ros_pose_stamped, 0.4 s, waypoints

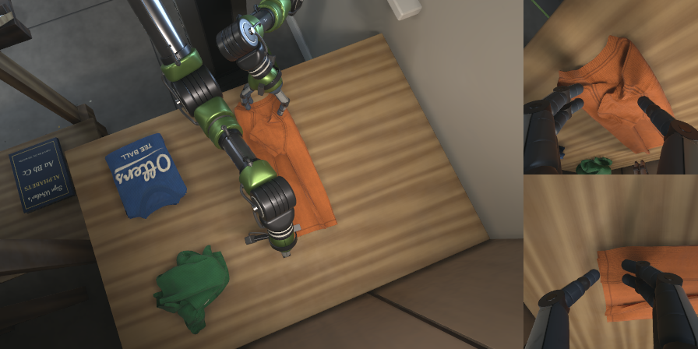R 746 -147 64, 0 0 -100, -99 13 0, 30, tips 0 -24 145, 12 23 147, -12 23 147. L 403 -26 58, 22 -12 -97, 68 73 6, 76, tips 0 47 145, 12 -46 147, -12 -46 147. Base. Camera 744 -194 973, -18 8 -98, 43 90 0
right_pose: {position: {x: 0.7458, y: -0.1474, z: 0.0638}, orientation: {x: -0.658, y: 0.753, z: 0.001, w: 0.001}}
right_gripper: {position: 0.0304}
right_thumb: {thumb_x: 0.0000, thumb_y: -0.0242, thumb_z: 0.1454}
right_index: {index_x: 0.0115, index_y: 0.0234, index_z: 0.1465}
right_middle: {middle_x: -0.0115, middle_y: 0.0232, middle_z: 0.1466}
left_pose: {position: {x: 0.4025, y: -0.0262, z: 0.0583}, orientation: {x: 0.370, y: 0.921, z: -0.014, w: 0.122}}
left_gripper: {position: 0.0764}
left_thumb: {thumb_x: 0.0000, thumb_y: 0.0475, thumb_z: 0.1453}
left_index: {index_x: 0.0115, index_y: -0.0461, index_z: 0.1469}
left_middle: {middle_x: -0.0115, middle_y: -0.0460, middle_z: 0.1466}
base: {forward: 0.0000, left: 0.0000, turn_left: 0.000}

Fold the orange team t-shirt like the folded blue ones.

right_pose: {position: {x: 0.7454, y: -0.1482, z: 0.0638}, orientation: {x: -0.658, y: 0.753, z: 0.000, w: 0.001}}
right_gripper: {position: 0.0302}
right_thumb: {thumb_x: 0.0000, thumb_y: -0.0245, thumb_z: 0.1456}
right_index: {index_x: 0.0115, index_y: 0.0238, index_z: 0.1464}
right_middle: {middle_x: -0.0115, middle_y: 0.0233, middle_z: 0.1467}
left_pose: {position: {x: 0.4049, y: -0.0363, z: 0.0423}, orientation: {x: 0.213, y: 0.947, z: -0.083, w: 0.227}}
left_gripper: {position: 0.0782}
left_thumb: {thumb_x: 0.0000, thumb_y: 0.0483, thumb_z: 0.1453}
left_index: {index_x: 0.0115, index_y: -0.0472, index_z: 0.1468}
left_middle: {middle_x: -0.0115, middle_y: -0.0471, middle_z: 0.1465}
base: {forward: 0.0002, left: 0.0000, turn_left: 0.000}
